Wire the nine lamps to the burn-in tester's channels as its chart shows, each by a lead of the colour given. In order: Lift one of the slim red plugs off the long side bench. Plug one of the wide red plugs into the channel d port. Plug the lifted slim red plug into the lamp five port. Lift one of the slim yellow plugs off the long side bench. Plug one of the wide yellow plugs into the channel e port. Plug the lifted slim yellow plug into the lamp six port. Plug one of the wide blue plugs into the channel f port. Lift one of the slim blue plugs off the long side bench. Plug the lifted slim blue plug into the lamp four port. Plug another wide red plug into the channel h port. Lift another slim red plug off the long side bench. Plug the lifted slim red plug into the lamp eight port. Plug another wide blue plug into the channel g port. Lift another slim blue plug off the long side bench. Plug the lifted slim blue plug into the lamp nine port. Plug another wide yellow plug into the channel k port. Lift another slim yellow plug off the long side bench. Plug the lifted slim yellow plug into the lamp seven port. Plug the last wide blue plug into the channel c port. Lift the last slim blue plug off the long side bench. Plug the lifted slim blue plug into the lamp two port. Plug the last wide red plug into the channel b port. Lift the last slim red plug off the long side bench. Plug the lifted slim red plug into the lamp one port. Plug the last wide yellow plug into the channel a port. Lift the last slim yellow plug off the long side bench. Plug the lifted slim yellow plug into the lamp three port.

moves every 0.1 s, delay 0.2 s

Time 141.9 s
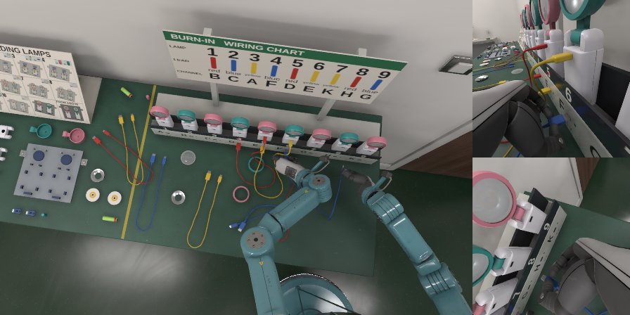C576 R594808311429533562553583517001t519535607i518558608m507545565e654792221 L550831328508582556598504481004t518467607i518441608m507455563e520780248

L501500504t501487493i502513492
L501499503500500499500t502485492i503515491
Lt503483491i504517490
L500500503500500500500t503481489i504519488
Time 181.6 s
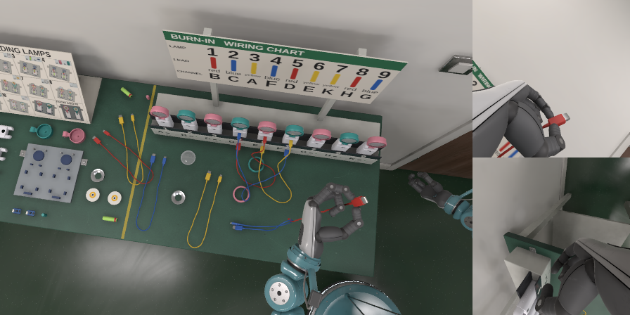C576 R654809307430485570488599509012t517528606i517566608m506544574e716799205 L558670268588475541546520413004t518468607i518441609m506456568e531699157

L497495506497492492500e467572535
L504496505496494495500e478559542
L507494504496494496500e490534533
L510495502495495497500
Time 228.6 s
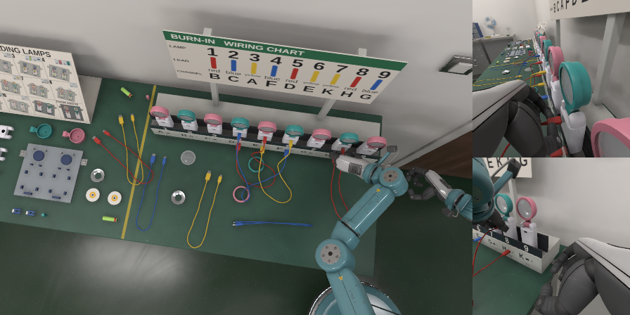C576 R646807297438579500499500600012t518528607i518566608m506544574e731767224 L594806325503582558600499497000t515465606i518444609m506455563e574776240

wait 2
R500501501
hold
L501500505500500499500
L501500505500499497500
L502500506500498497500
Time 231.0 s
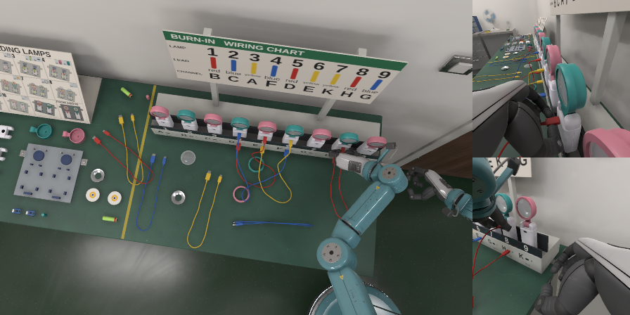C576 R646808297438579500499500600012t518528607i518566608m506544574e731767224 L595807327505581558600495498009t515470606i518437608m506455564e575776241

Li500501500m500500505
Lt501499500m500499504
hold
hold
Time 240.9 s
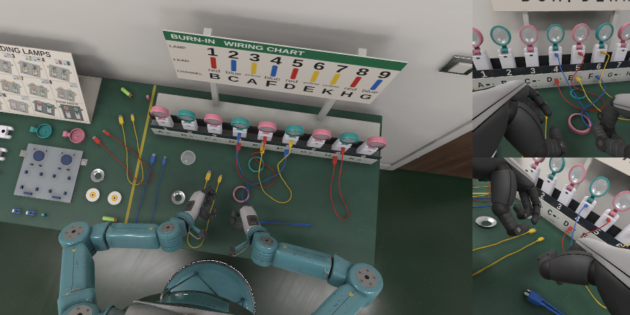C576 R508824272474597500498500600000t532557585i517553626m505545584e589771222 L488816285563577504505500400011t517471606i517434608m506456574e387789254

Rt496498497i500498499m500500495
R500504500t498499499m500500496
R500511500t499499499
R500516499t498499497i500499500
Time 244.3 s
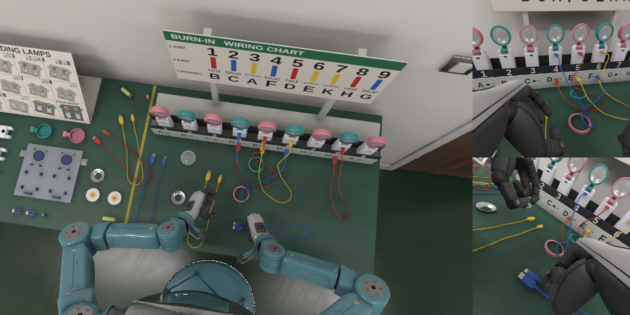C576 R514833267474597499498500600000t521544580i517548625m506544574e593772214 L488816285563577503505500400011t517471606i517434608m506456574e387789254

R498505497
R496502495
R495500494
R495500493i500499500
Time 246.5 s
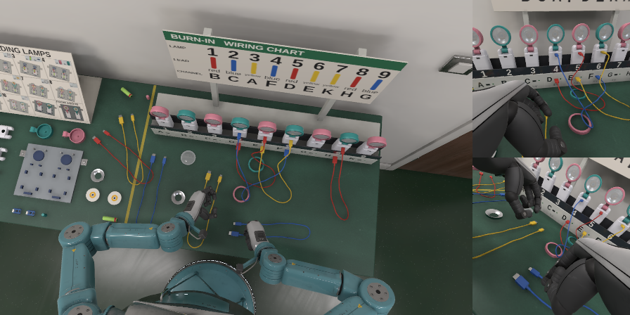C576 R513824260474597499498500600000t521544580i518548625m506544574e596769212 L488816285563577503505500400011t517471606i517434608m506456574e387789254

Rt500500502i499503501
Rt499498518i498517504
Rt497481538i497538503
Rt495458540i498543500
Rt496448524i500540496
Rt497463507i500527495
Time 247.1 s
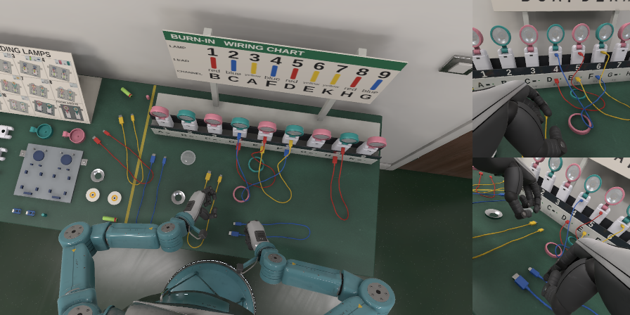C576 R513824260474597500498500600008t519536609i515572629m506544574e596769212 L488816285563577504505500400011t517471606i517434608m506456574e387789254

Rt499481498
Ri500506498
hold
hold
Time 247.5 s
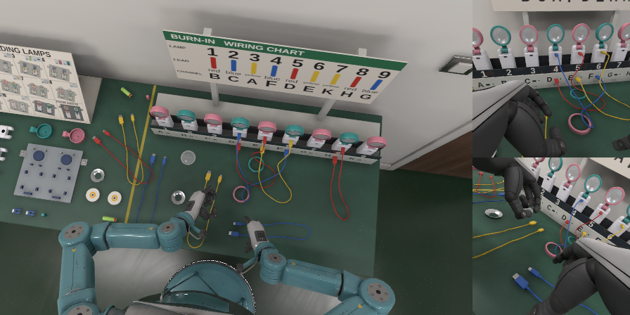C576 R513824260474597499498500600070t515490624i515605624m506544574e596769212 L488816285563577503505500400011t517471606i517434608m506456574e387789254

R500501500500502502500 L500502494500502500500
R499503499501504504500 L501504487500503500500
R499507498502508508500 L502506477500506500500
R499510498502512512500t500502501i500492502 L502508471500508500500e495504494
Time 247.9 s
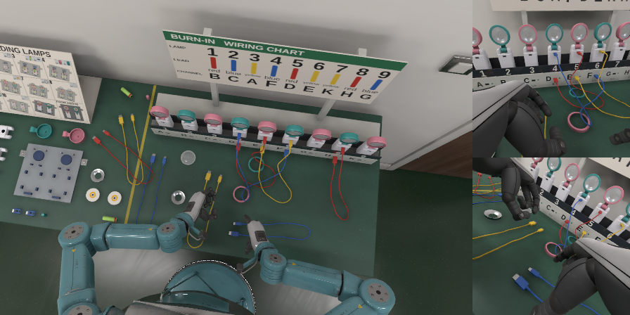C576 R513825260472596501501499600071t515488623i515606624m506544574e596770211 L488817282563577502503500400011t517471606i517434608m506456574e386790253

R499512497502514514500t500507501i500487502 L501508474500507500500e495503495
R499512497503515515500t500511501i500484498 L501505483500504500500e497502496
R499512497503515515500t500513501i500488494 L501502491
R499512497502514513500i500489487 L501501497500501500500
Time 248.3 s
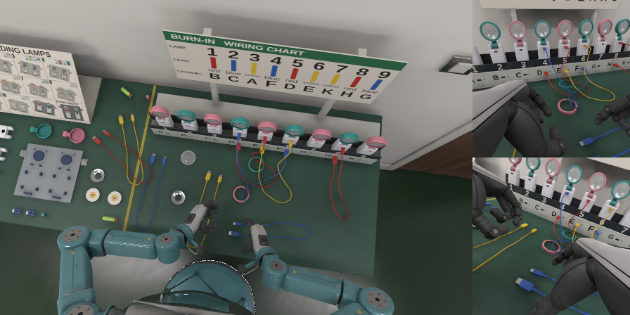C576 R512829259455588511521498598059t515494624i515592625m506544574e596775203 L489820272563578496494500400011t517471606i517434608m506456574e384792251

R498509498502510510500i501489485 L500501500
R498505499501506506500t500501497i501490489
R499502499501503503500t500505493i501491495
Rt500510486i501493499
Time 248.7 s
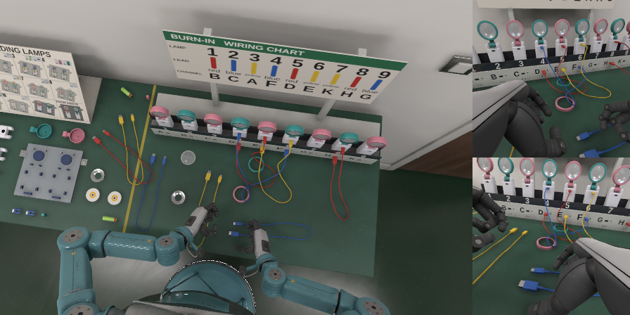C576 R511832258444580521536500593041t515504625i516576609m506544574e595779198 L489820271563578496493500400011t517471606i517434608m506456574e384792251

Rt500511484
Rt500510488
Rt501509494
Rt501508498
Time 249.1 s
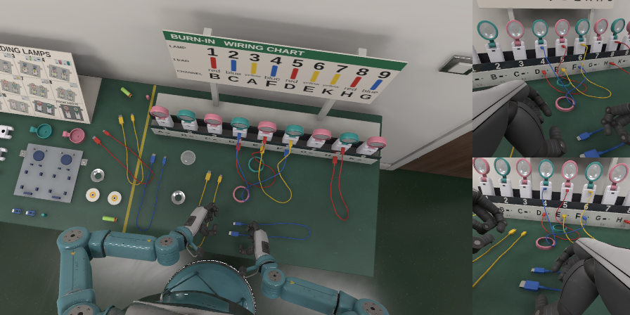C576 R511833258444580522537500593025t516517608i517569608m506544574e595780197 L489820271563578496493500400011t517471606i517434608m506456574e384791251

Rt500503499i501494498m500500499
Rt500499500i500499500m501500500
Rt501500500i500499500m501500500
R498503501t501502500i500503501m500500501
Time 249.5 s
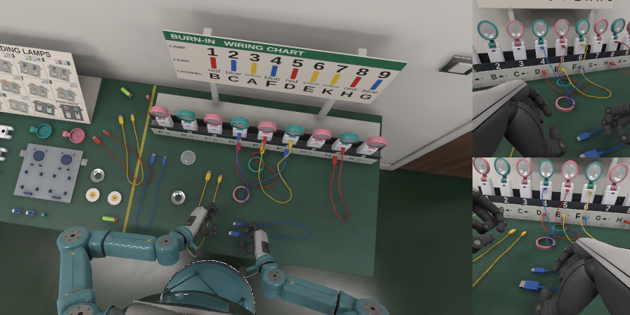C576 R511833258444580522537500593017t516523606i518566607m506544574e595780197 L489820271563578496493500400011t517471606i517434608m506456574e384791251

R495507502i500502500m499500500
R491513504
R489517505e489513509
R489517504
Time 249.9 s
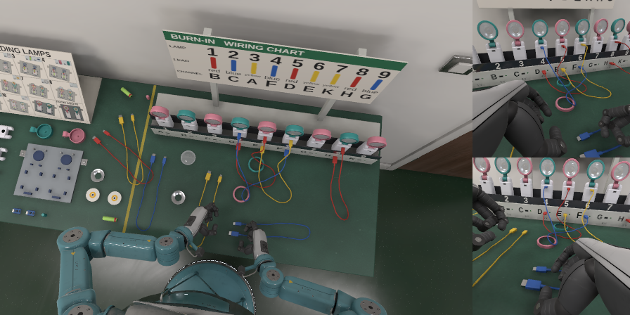C576 R509836259444580522537500593017t517525606i517569607m506544574e593783199 L489820271563578496493500400011t517471606i517434608m506456574e384791251

R491514504
R494509502
R497506501
Rt500504501i500496501
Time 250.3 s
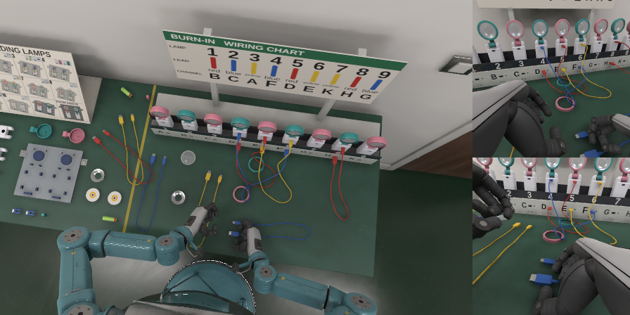C576 R505840261444580523537499593016t517525606i517569607m506544574e589786201 L489820271563578496493500400011t517471606i517434608m506456574e384792251

Rt500504501
Ri500496501
Rt499503500i500496500
Ri500496500
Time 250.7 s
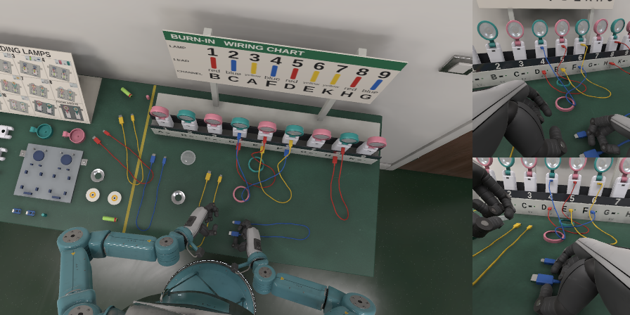C576 R505841261444580523537499593012t519528606i518565607m506543574e589787201 L489820271563578496493500400011t517471606i517434608m506456574e384792251

Rt499502500i500496500
R500505499t499503501i500496501
Rt499504501i500496501
Ri500496501
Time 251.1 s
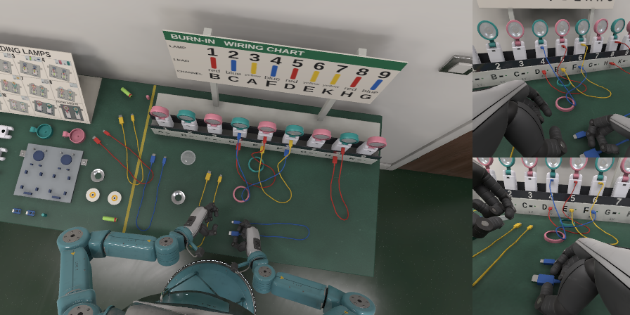C576 R505841261444580523537499593008t519530606i518562607m506543574e589787201 L489820271563578496493500400011t517471606i517434608m506456574e384792251

Rt499502500i500500501
Rt499501499i500498499m500500499
Rt499503498i500497498m500500497
R500504499
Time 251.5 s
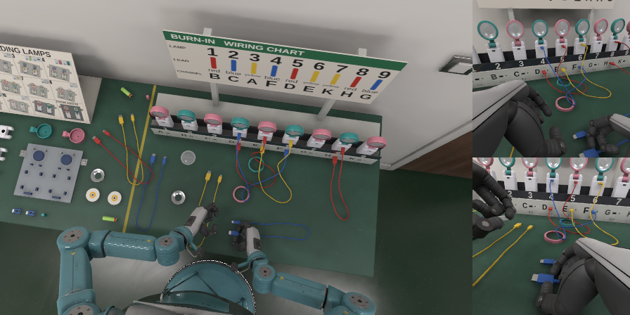C576 R505841261444580523536499593006t519531606i518561607m506543574e589787201 L489820271563578496493500400011t517471606i517434608m506456574e384792251

R501501499i500496499m500500497
R501495499m500500497
R501486499
R500479500i500497499m500500497
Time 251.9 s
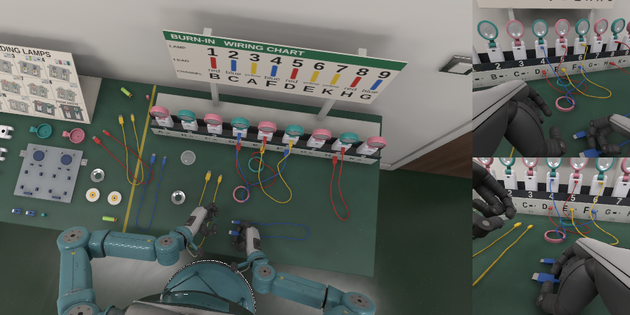C576 R505840261444580522537500593005t518532606i518560607m506543570e589787201 L489820271563578496493500400011t517471606i517434608m506456574e384792251

R500480500t499501500i500498500
R500486500
R500493500t500501499
Rm500500501
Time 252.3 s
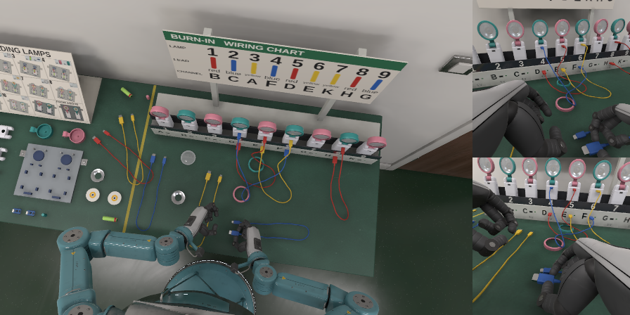C576 R505832261444580522537500593005t518532607i518560608m506543567e590785202 L489820271563578496493500400011t517471606i517434608m506456574e384792251

hold
hold
R505496503500498500500 L507498499500504500500
R512491506500494500500i501497498 L515495498500508500500
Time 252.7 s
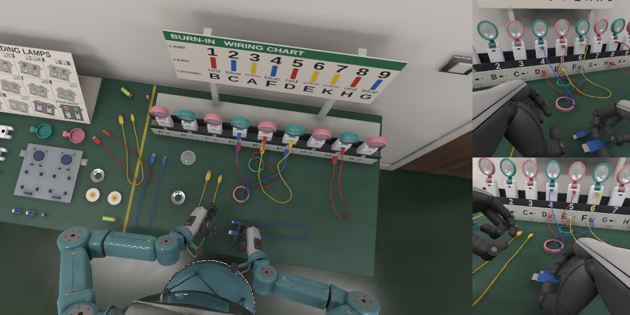C576 R505832261444580522537500593005t518532606i518560608m506543568e590785202 L489820271563578496493500400011t517471606i517434608m506456574e384792251

R523483510500487500500t500503499i501496498m500501499 L527491497500514500500
R532476514499482501500 L534489495500518500500
R536472516499480501500 L529490496500516500500
R534473515500481501500t500504498i501495498m500500498 L520493497500511500500e514488514
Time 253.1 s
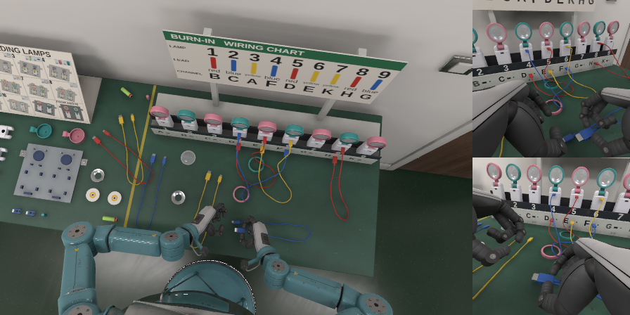C576 R513825265441580512520500598005t518532606i518560608m506544567e599770200 L499817269561578484475500403011t517471606i517434608m506456574e391789256

R526477512501485501500t500505498m500500497 L510496499
R518484509501490501500t500504498 L503498500500502500500
R510492505500495501500i500496498
Rt500503499i500497499
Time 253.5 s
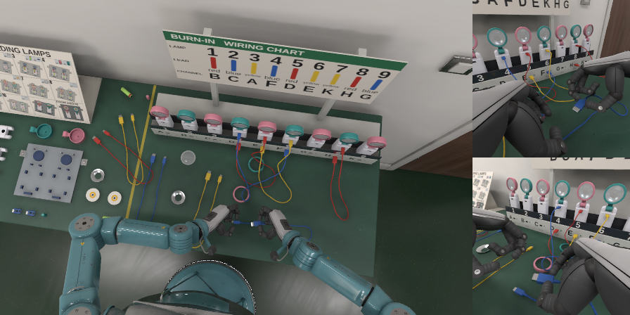C576 R525816269439579499498499600005t518532607i519560608m506544564e604754198 L505815268559578478465500406011t517471606i517434608m506456574e394786260

Rm500500501
hold
Rm500500502
hold
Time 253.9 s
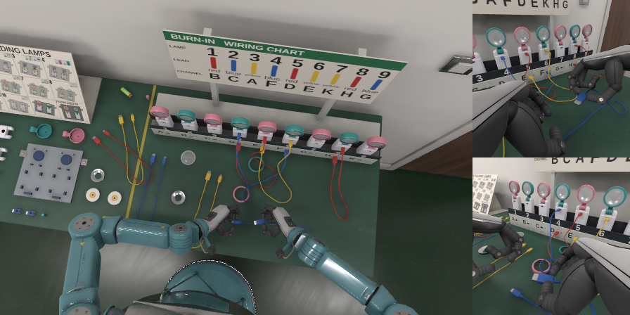C576 R526815270438579498497500600005t518532607i518560608m506544565e605753198 L504815268559578478464500407011t517471606i517434608m506456574e394786260

B500498503
B499493515
B499486532
B499479548
B499474557
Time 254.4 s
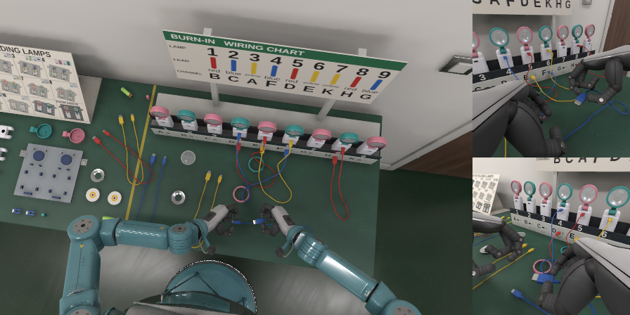C576 R524815271439579495492500600005t518532607i518560608m506544566e606753204 L503815269560578481469500405011t517471606i517434608m506456574e393786256

B499473558
B499476552
B499483539
B499491521
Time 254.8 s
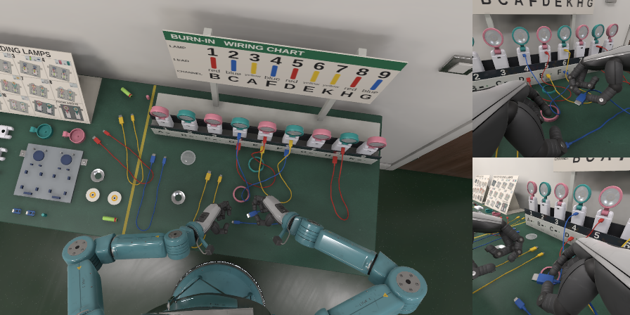C576 R518815278440579485475500597005t518532607i518560608m506544566e611753225 L498815271562578491486500401011t517471606i517434608m506456574e392786240

hold
hold
hold
hold
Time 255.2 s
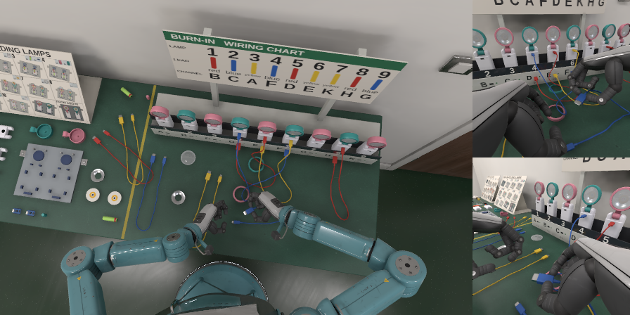C576 R517815279441579482471500596005t518532607i518560608m506544566e611753230 L497815272563578494490500401011t517471606i517434608m506456574e392786236

hold
R504500500 L500508500
R510500501 L501518500
R517500502 L502530500
R521500503 L503538500
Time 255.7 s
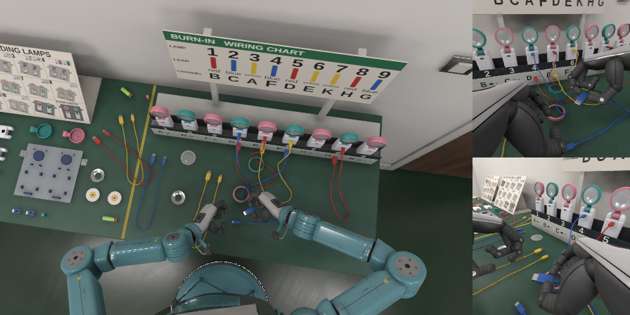C576 R518815279441579483471500596005t518532607i518560608m506544566e612752228 L497817272563578494490500401011t517471606i517434608m506456574e392787235

R519500503 L502534500e504512491
R513500502 L501524499
R506500501 L500512500500500500500
hold
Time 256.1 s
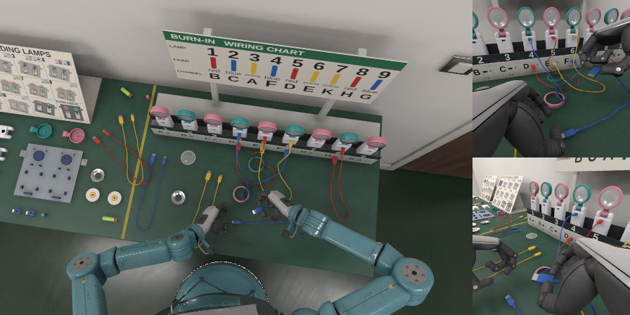C576 R526815280441579483471500596005t518532607i518560608m506544566e614749224 L498831272563578494489500401011t517471606i517434608m506456574e394792231

hold
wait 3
R500500499
hold
R500500499
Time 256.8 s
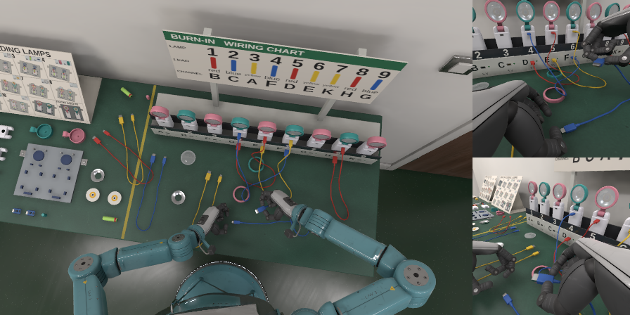C576 R526815280441579483471500596005t518532607i518560608m506544566e614749224 L498833272563578493489500401011t517471606i517434608m506456574e394793231

hold
hold
L503504500
L506508499
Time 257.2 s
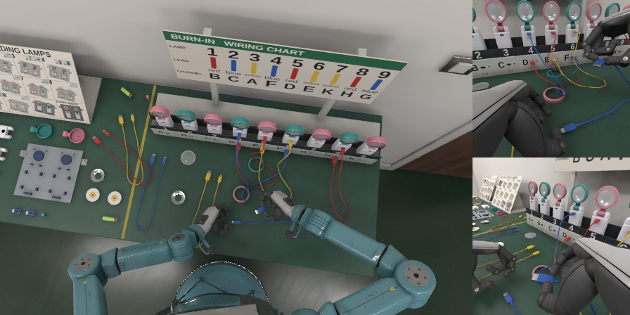C576 R526815280441579483471500596005t518532607i518560608m506544566e614749224 L498833272563578493489500401011t517471606i517434608m506456574e394793231

L511513498500499500500
L514516498
L513516498500499500500
L510513499500499500500
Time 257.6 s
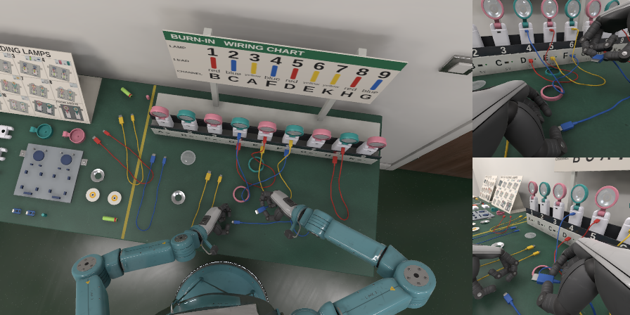C576 R526815280441579483471500596005t518532607i518560608m506544566e614749224 L501837271563578494490500400011t517471606i517434608m506456574e399796229

L507508499
L503506499
L502506499t500498501i500502501
Lt500496501i500504501
